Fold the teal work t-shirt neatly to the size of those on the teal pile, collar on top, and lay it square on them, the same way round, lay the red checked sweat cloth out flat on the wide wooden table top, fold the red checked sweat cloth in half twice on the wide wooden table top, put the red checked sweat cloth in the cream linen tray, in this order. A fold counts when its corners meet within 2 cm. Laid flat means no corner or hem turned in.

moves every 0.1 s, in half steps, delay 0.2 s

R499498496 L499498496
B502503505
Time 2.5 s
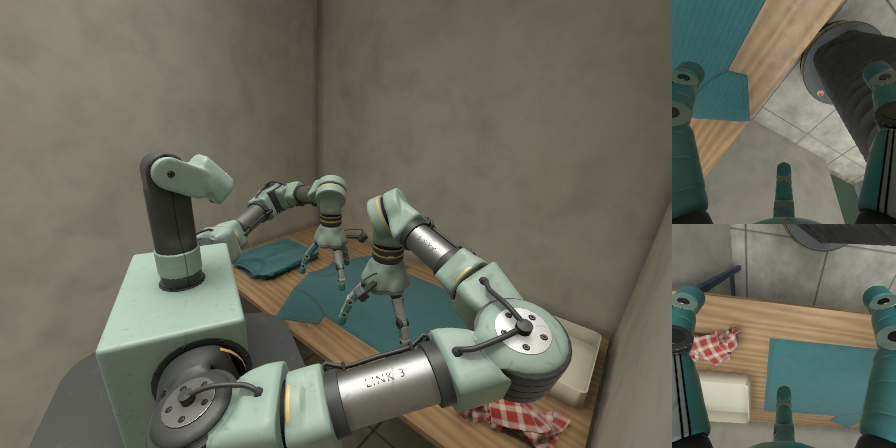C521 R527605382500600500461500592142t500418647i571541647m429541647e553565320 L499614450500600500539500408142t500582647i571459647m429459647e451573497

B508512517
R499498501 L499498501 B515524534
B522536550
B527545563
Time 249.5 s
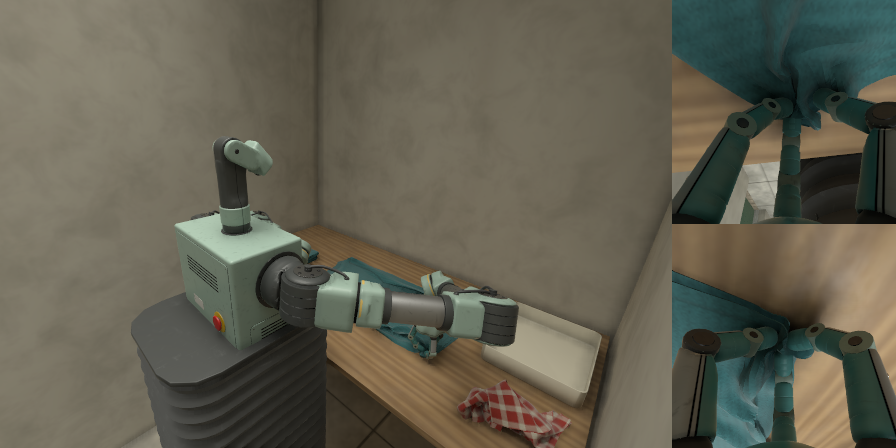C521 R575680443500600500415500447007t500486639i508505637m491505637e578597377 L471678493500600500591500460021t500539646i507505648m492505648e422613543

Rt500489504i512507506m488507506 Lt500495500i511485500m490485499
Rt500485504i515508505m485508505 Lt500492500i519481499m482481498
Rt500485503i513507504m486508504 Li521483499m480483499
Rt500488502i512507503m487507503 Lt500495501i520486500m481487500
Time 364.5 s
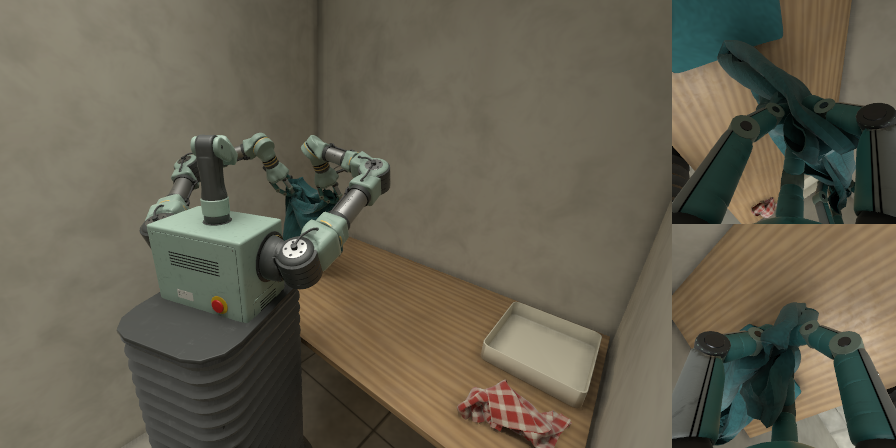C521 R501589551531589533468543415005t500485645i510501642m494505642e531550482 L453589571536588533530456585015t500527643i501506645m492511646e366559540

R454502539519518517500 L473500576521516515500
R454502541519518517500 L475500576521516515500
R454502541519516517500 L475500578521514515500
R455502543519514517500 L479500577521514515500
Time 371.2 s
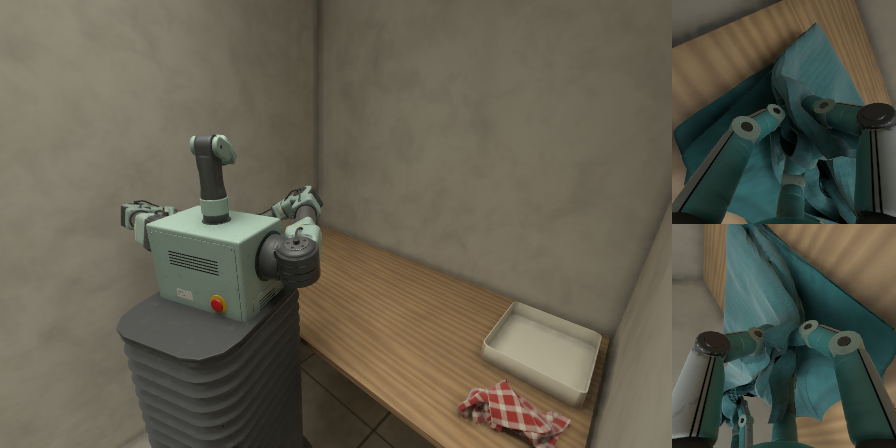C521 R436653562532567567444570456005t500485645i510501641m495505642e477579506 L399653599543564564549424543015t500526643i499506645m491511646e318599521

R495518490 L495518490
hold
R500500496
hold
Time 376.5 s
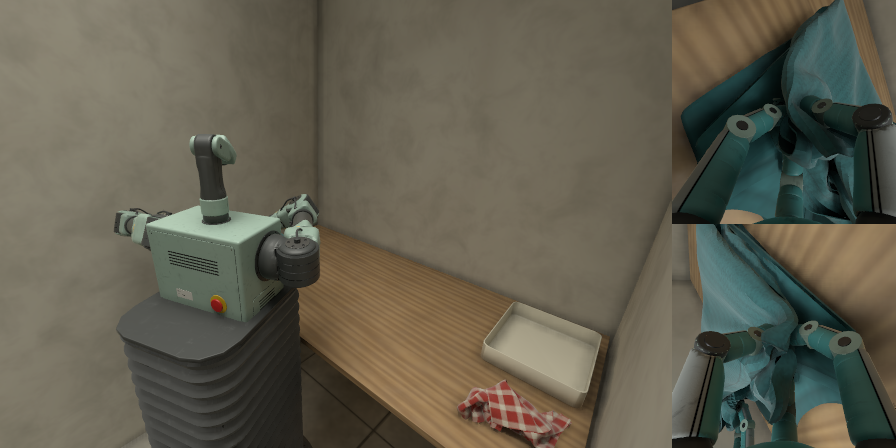C521 R436663557533567567445571456008t500484645i510502643m493506643e474586506 L397663594549561563545421541009t500524645i502501644m491506646e315605517

Rt500497501i505503502m494503502 Li508494501
Ri501500500m498501500 Lt500499500i502498501m499495501
Rt500498500i502500500m498501500 Lt500504499i501499500m498499500
Lm499501500
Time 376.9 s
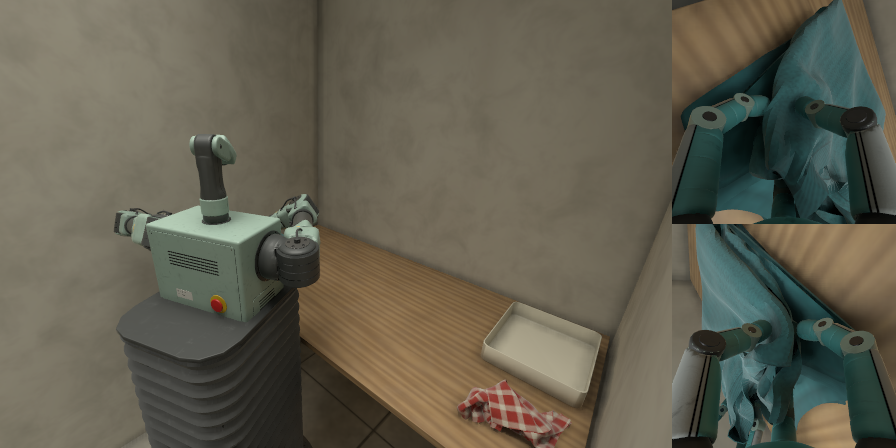C521 R436663557533567567445571456028t500478647i519511647m481511647e474586506 L397663594549561563545421541028t500520647i520489646m480487646e315605517

Ri502501500
Lt500501500
Rt500498500i502501500m498501500 Lt500503500i503498500m497498500
Rt500496500i503502500m497502500
Li503499500
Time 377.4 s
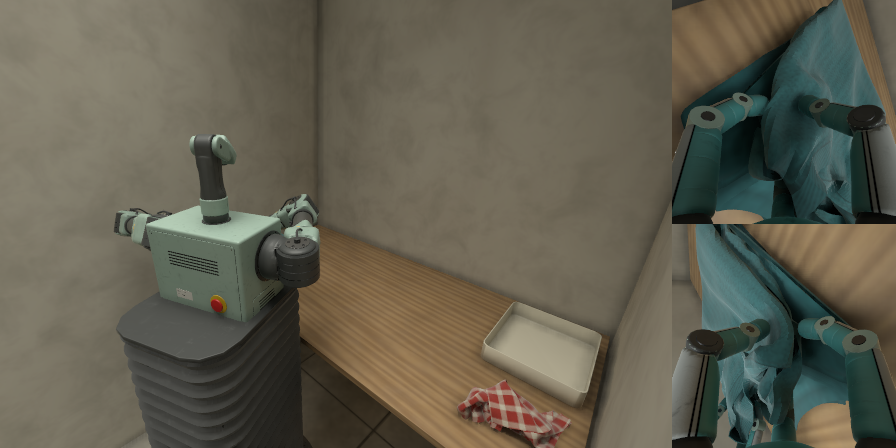C521 R436663557533567567445571456031t500477647i521512647m479512647e474586506 L397663594549561563545421541032t500524646i520488646m479488646e315605517

hold
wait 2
Rt500498500i502501500m498501500 Lt500504500i503498500m497499500
Rt500497500i503502500m497502500
hold
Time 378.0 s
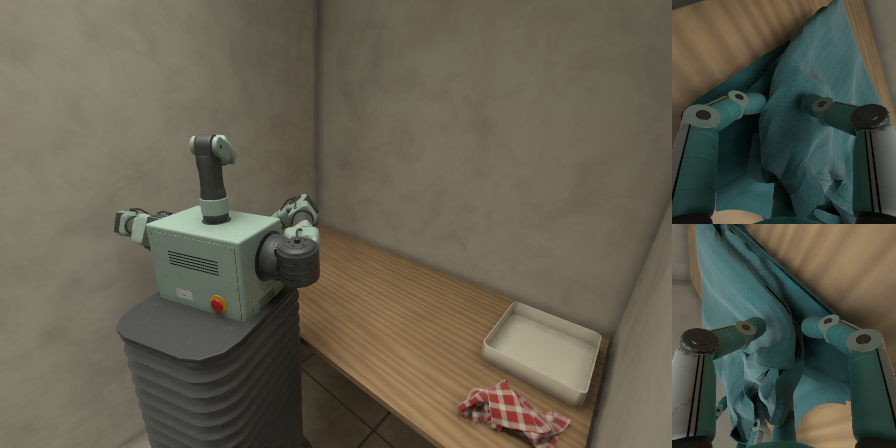C521 R436663557533567567445571456039t500473647i524513647m477514647e474586506 L397663594549561563545421541038t500527646i524487646m477486646e315605517

hold
Rt500499499
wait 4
B493503500
B481507500
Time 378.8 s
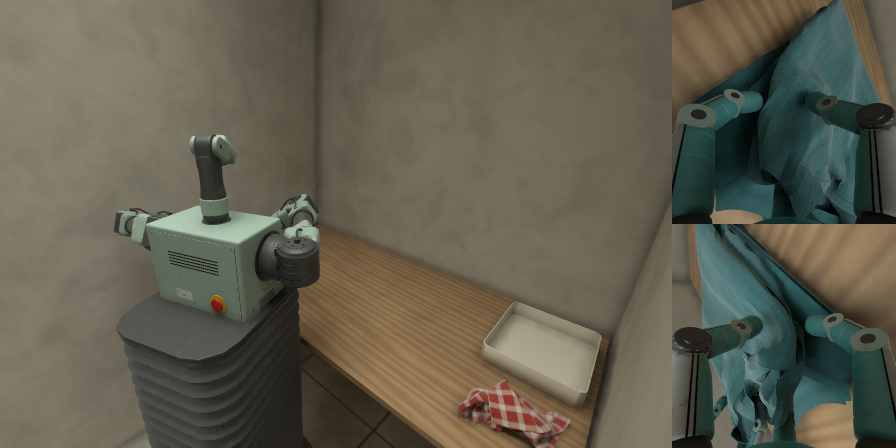C521 R436663557533567567445571456045t500469646i527515647m474516647e474586506 L397663594549561563545421541045t500531646i527485646m474485646e315605517

B467513500
B455518500
B446522500
B442523500
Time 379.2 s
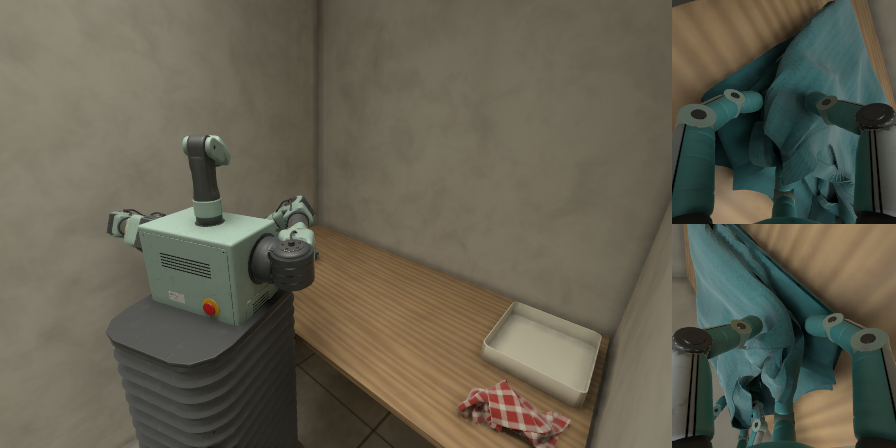C521 R430664551533567566444570456045t500469646i527515647m474516647e469585501 L391663588549561563545421542045t500531646i527485646m474485646e310604511

B443523500
B448521500
B458517500
B471511500
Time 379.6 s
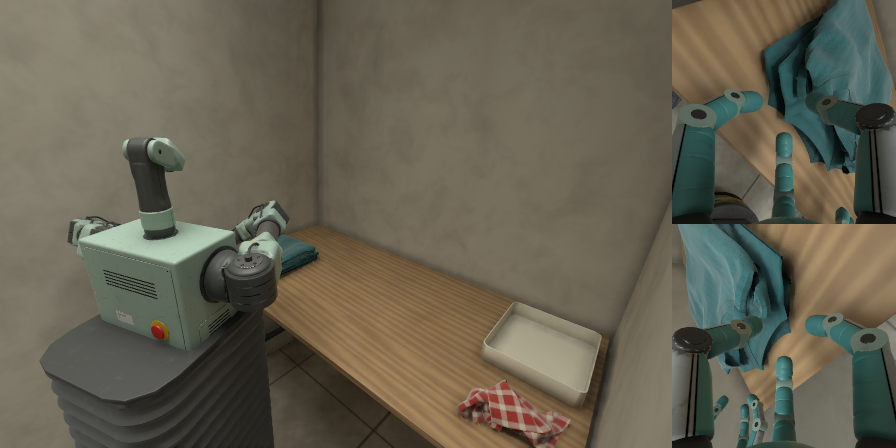C521 R411663532533567567445571456045t500469646i527515647m474516647e453585483 L373662569549560563545421541045t500531646i527485646m474485646e293604494

B485506500
hold
hold
hold
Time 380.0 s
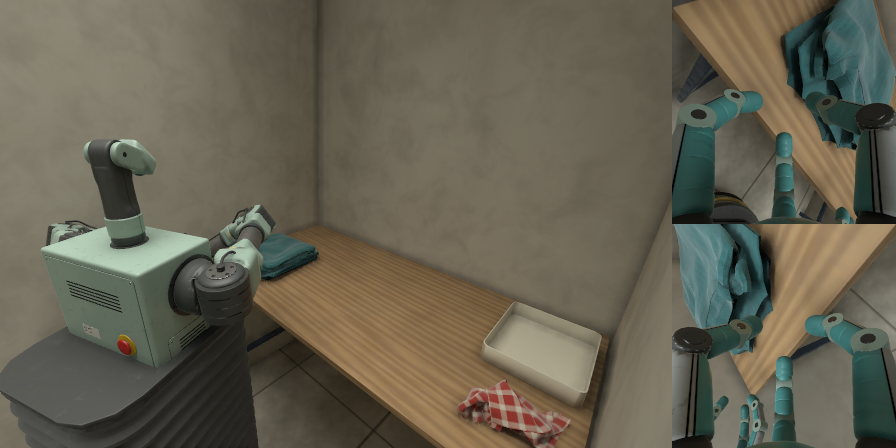C521 R404663524533567567445571456045t500469646i527515647m474516647e444586473 L366663561549560563545421541045t500531646i527485646m474485646e285605484

hold
L493492490502500500500
hold
hold
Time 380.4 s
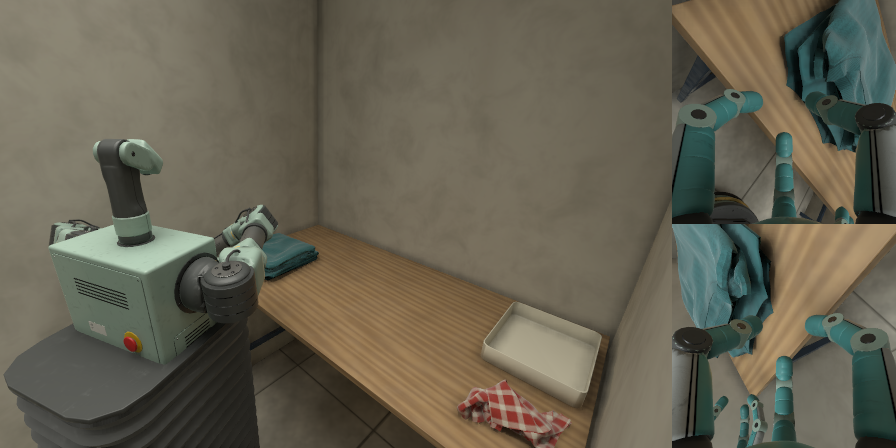C521 R405663525533567566445571456045t500469646i527515647m474516647e444586473 L366663561549561563545421541045t500531646i527485646m474485646e284605484

L504498500
hold
hold
hold
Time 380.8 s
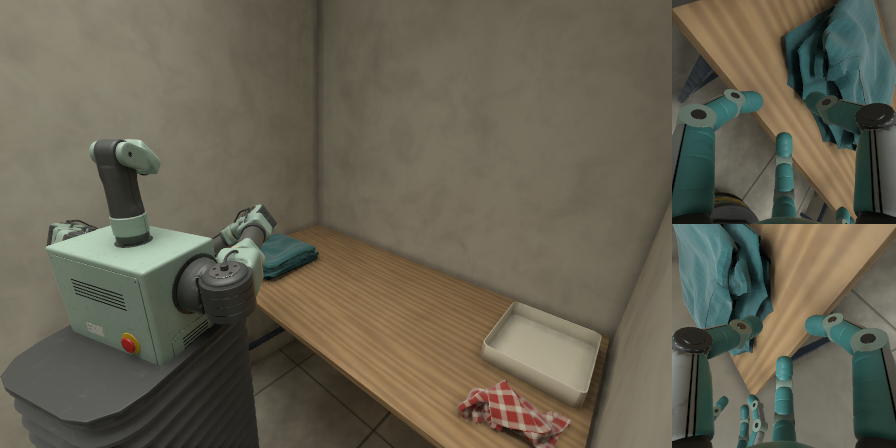C521 R404663524533567567445571456045t500469646i527515647m474516647e443586473 L366663561549561563545421541045t500531646i527485646m474485646e284605484

hold
R506490494498498500500 L501488492498500502500m499499500
R513482489494494500500t500499500i501501499m499500499 L501480488496500502500t500501500i501499500
R525470480490490501500 L503466480492498504500
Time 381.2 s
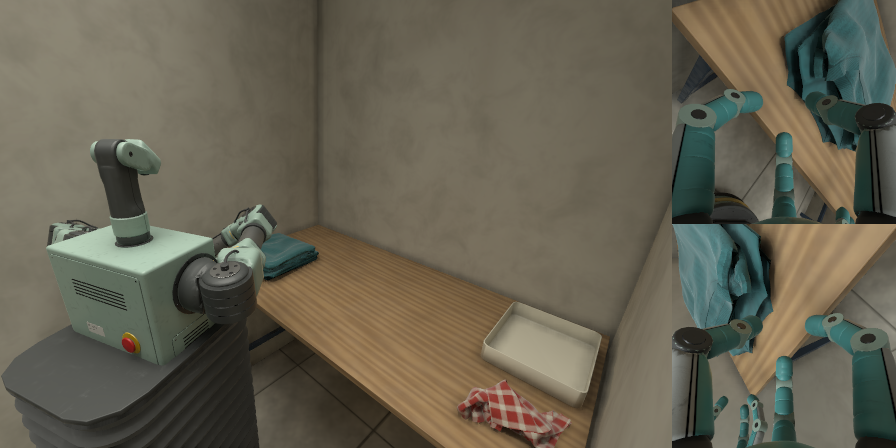C521 R404663524533567567445571456045t500469646i527515647m474516647e443586473 L366663561549560563545421541045t500531646i527485646m474485646e284605484

R532462474486488501500i501501500m498501500 L502458472488498507500t500501500m499499500
R542454465482484501500 L502446464485498509500
R550448463478482501500t500499500i501500500 L501440456483498511500t500501500i501500500m499499500
R557444456474478502500 L501436450481498511500
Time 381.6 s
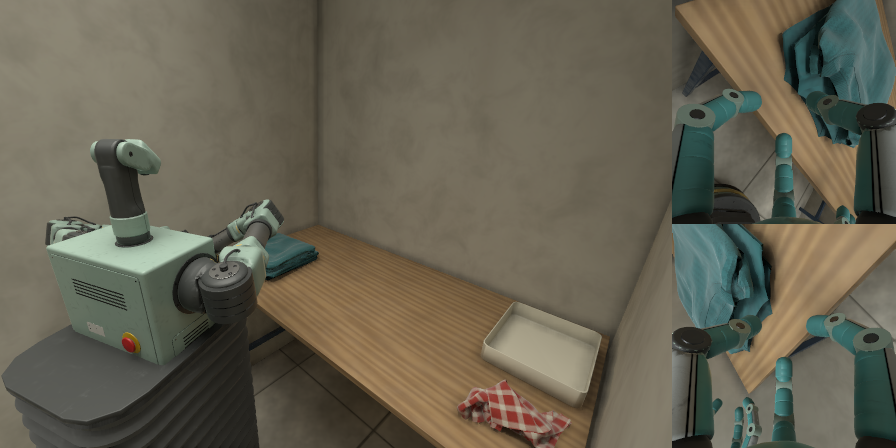C521 R408659521529571564447568449048t500468646i528516646m473516647e449581473 L366658558546565561547424545047t500532646i527484647m473484646e283602484

R563444454472476502500t500499500i501500500m499500500 L503434448479498513500t500501500i501499500m499500500
R567444454472476502500t500499500 L503436446477498513500t500501500
R571448453472476502500t500499500i501501500m499501500 L505438446477498513500t500501500i501499500m499500500
R573450451472476500500 L504444444477498513500t500501500
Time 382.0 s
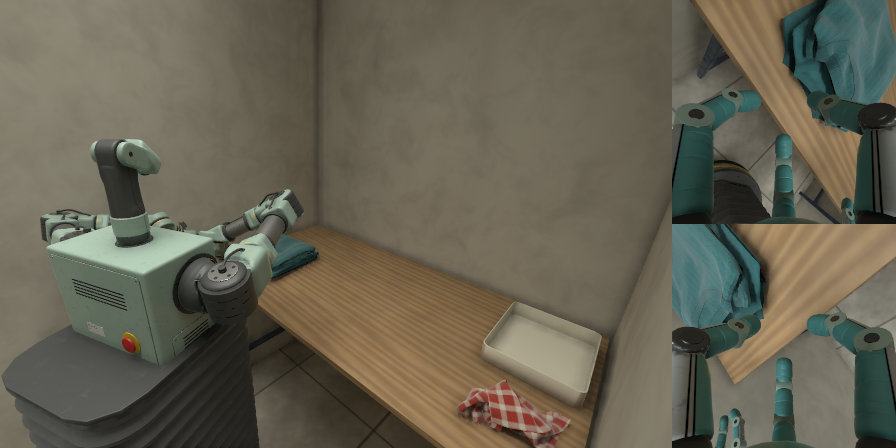C521 R417650514520580556454559433049t500467646i528516646m472516647e465573471 L366648550541574553551433554049t500533646i528484647m472483646e282596483

R575454451472476500500t500499500i501501500m499501500 L504446444479498513500t500501500i501500500m499499500
R577458449472476502500 L506450441479498513500t500501500
R579460451472476502500t500499500i501501500m499500500 L506454441477498513500t500501500i501500500m499499500
R583464449472476502500t500499500 L506458439477496513500t500501500
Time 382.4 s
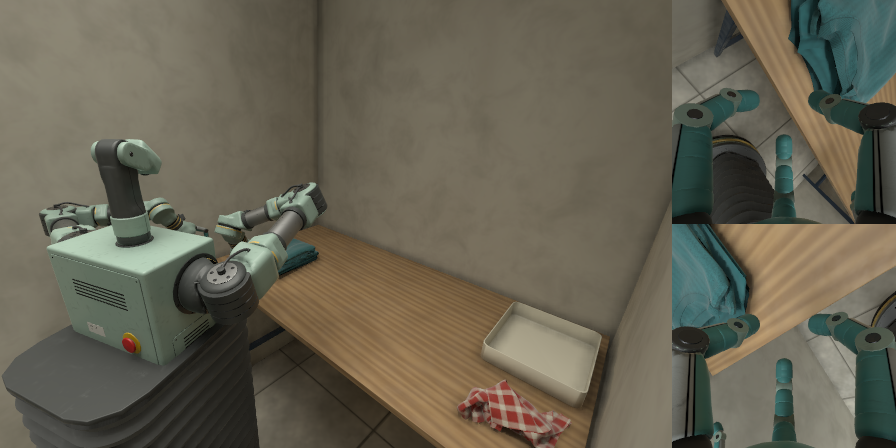C521 R429643506513588545464547419052t500466646i529517646m471517647e483565464 L366639541534583544555445562052t500534646i529483647m471483646e282591484

R585466451474476502500t500499500i501501500m499501500 L506462439477496513500t500501500i501499500m499499500e519470519
R587472448472476502500t500499500i501500500 L508466437479496513500t500501500i501499500e519466519
R589474448472476502500t500499500i501500500m499501500 L508470437479498513500t500501500i501499500m498500500e523468521
R593478448472476500500t500499500e572482431 L508474435477498513500t500501500m499500500e523476521
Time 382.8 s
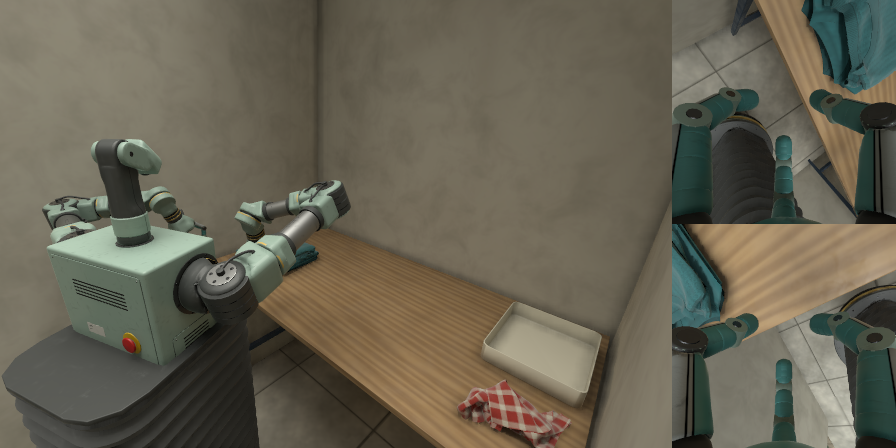C521 R442637497506595532476533409054t500465646i530518647m470518647e499561454 L366633531527590533558457570054t500535646i530483647m470482646e285587487

R595480448472476500500t500499500i501501500m499500500 L508478433477498513500t500501500i501499500m499500500
R595482450474476500500t500499500i501501500 L508480435479498511500t500501500
R593488450474478502500t500498500i502501500m498501500 L510484437479498511500t500501500i502499500m499499500
R585492455476480502500t500499500 L510488443481498511500t500501500i501500500
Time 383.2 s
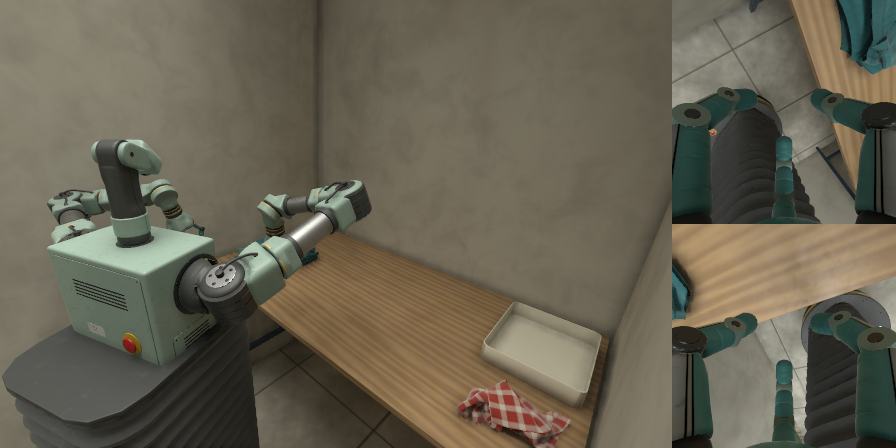C521 R457634488502599517489517402056t500464646i531518647m469518647e512558442 L367629520519596522560471575056t500536646i531482647m469482646e288582490

R574494461480484501500t500499500 L509492451485498511500t500501500i501500500m499499500
R558496470484486499500 L508496461488498507500t500501500
R543496477488490499500 L504498470490498505500
R525498484 Lm499500500
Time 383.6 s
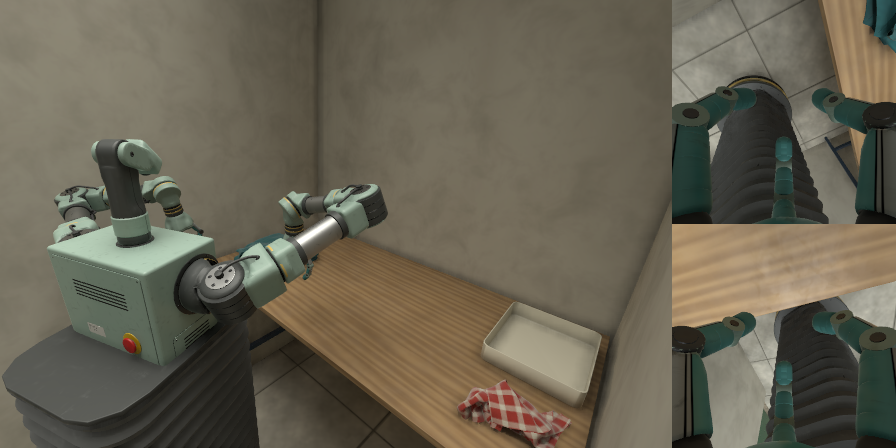C521 R471633481499600504500504400059t500463646i533519647m467519647e520557432 L368628511513598512560483578058t500537646i532481647m468481646e292579493

hold
L500496496
hold
hold
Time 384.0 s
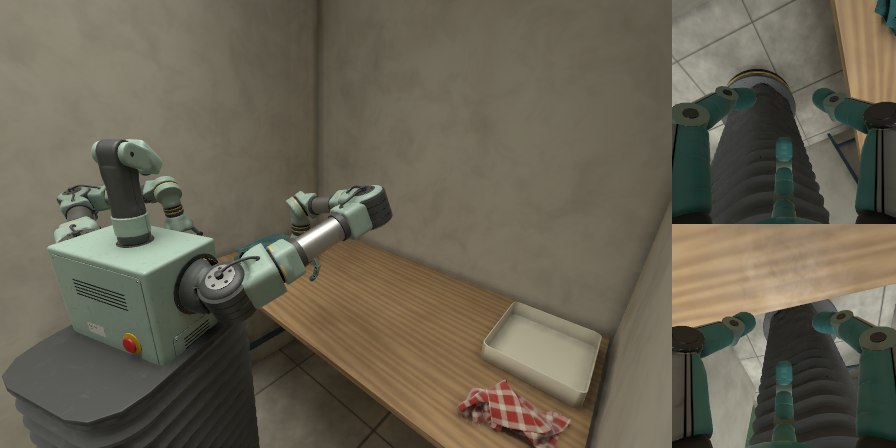C521 R475633478500600500504500400060t500462646i533519647m467519647e523557428 L368628508511599509560486579059t500538646i532481647m467481646e293579494

B501497496
B505488484
B509475467
B514462450
B517452437
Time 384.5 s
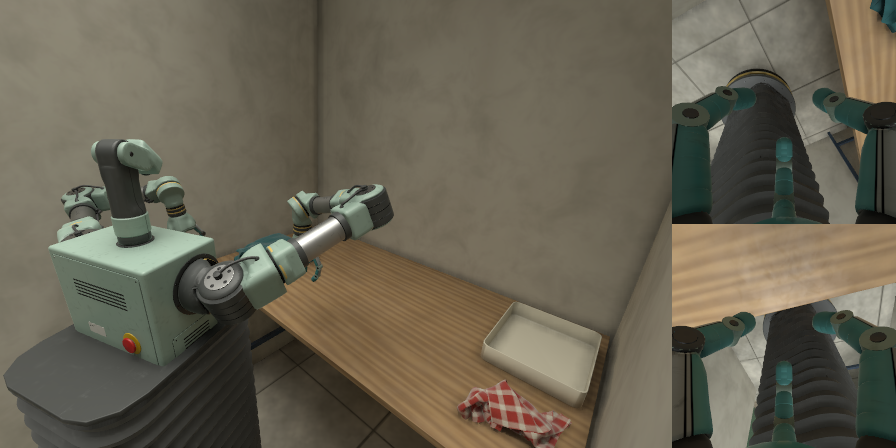C521 R479632476501600500501500400060t500462646i533519647m467519647e525557426 L373628509512599508562486577059t500538646i532481647m467481646e296579495

B519446430
B518445428
B517447431
B516454439
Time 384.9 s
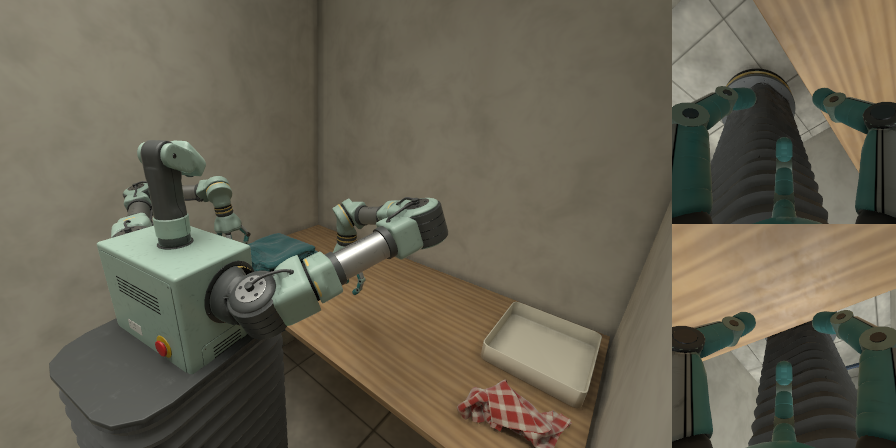C521 R516633459499600500483500401060t500462646i533519647m467519647e548558403 L417628509512599506575487565059t500538646i532481647m467481646e334578509

B513464452
B508477468
hold
B501498497
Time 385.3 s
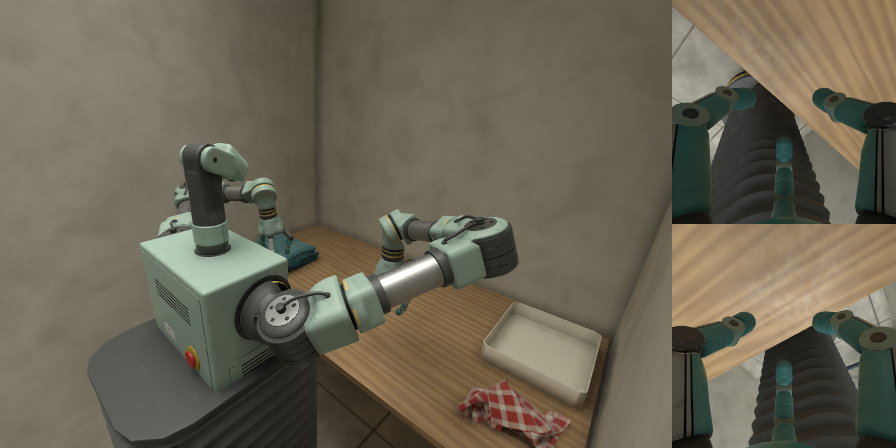C521 R543633437499600500468500405060t500462646i533519647m467519647e567557376 L453627502513599504584487552059t500538646i532481647m467481646e373579516

B501500500
B501498498
B501497496
B502496494
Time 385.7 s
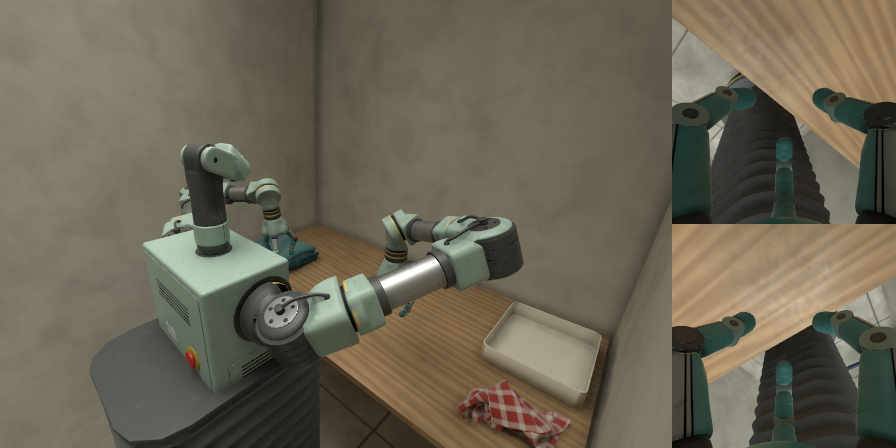C521 R543632436500600500467500406060t500462646i533519647m467519647e569557372 L454628503514599504585486551059t500538646i532481647m467481646e379579516

B502495493
B502494492
B503493492
B503493491
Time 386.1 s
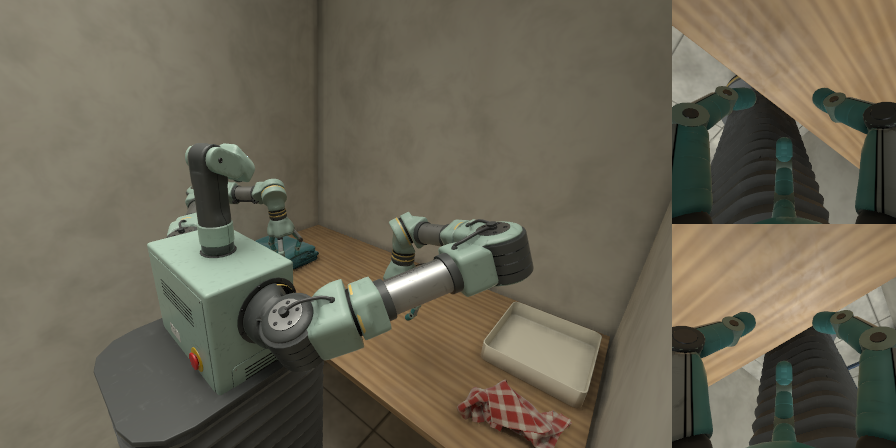C521 R547633433500600500465500406060t500462646i533519647m467519647e571557369 L460628501514599504586486550059t500538646i532481647m467481646e384579517

B503492490
B503492488
B504491487
B504490487
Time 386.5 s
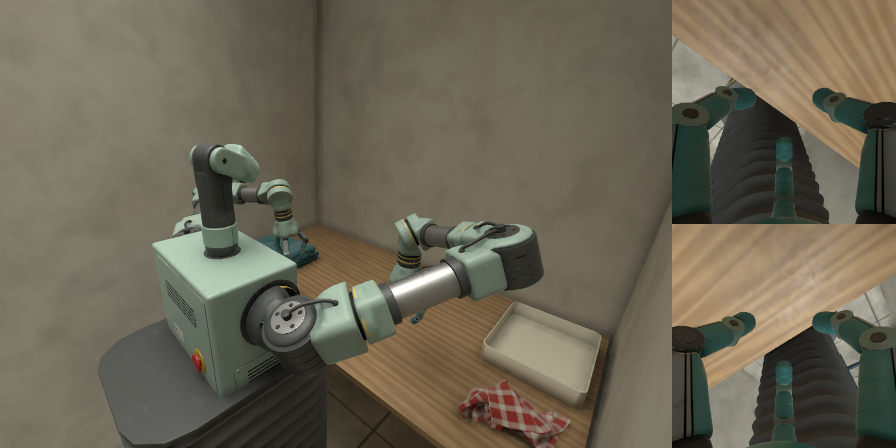C521 R551633429500600500462500407060t500462646i533519647m467519647e573557364 L465628500514599503587486548059t500538646i532481647m467481646e390579517

B504489487
B504490486
B504490485
B504489485
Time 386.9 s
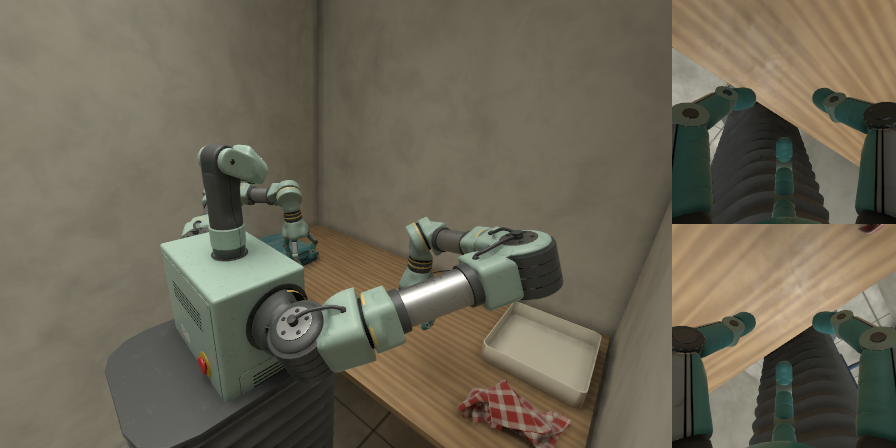C521 R556633423500600500459500409060t500462646i533519647m467519647e576557358 L474628497514599503589486544059t500538646i532481647m467481646e398579517

B504489486
B505489486
B505489486
B504489486
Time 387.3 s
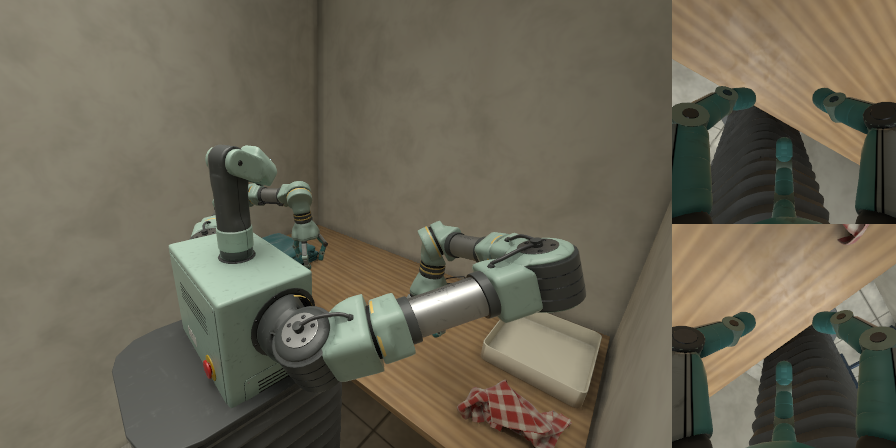C521 R562633416500600500455500411060t500462646i533519647m467519647e579557351 L482627493514599502590486541059t500538646i532481647m467481646e408579517

B504490486
B504491486
B504491487
B503491488
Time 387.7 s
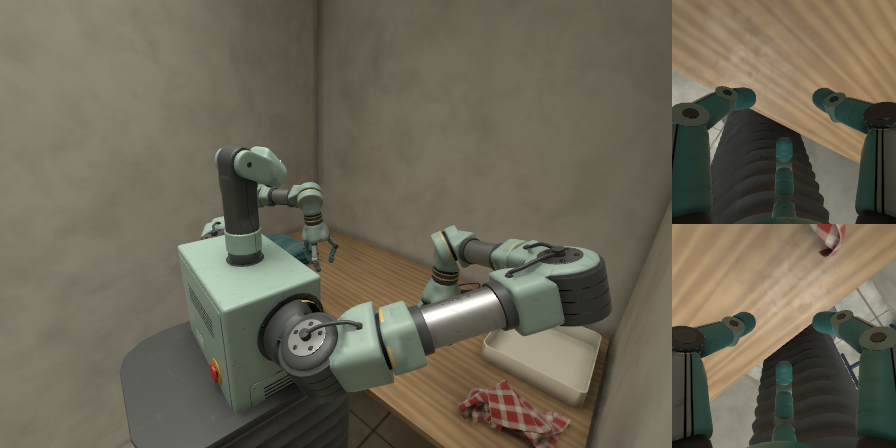C521 R568633409500600500452500412060t500462646i533519647m467519647e582557343 L491627490514599502592486537059t500538646i532481647m467481646e418579516

B503491489
B503492490
B503493491
B503494491
